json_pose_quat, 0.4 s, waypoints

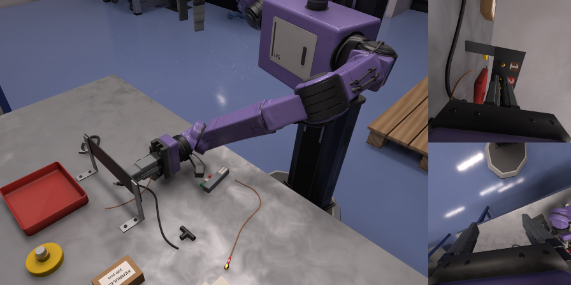R 394 -161 281, 0 0 -100, 0 100 0, 94. L 720 167 78, 97 23 0, 0 0 100, 8. Base. Camera 826 745 623, -38 -68 -63, -87 49 -1
{"right": {"position": [0.394, -0.161, 0.281], "rotation": [0.000, -0.001, -1.000, 0.000], "gripper": 0.094}, "left": {"position": [0.720, 0.167, 0.078], "rotation": [0.437, 0.438, 0.555, 0.556], "gripper": 0.008}, "base": [0.000, 0.000, 0.000]}

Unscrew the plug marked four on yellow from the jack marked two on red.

{"right": {"position": [0.392, -0.160, 0.282]}, "left": {"position": [0.717, 0.166, 0.078], "rotation": [0.381, 0.490, 0.510, 0.595], "gripper": 0.023}}
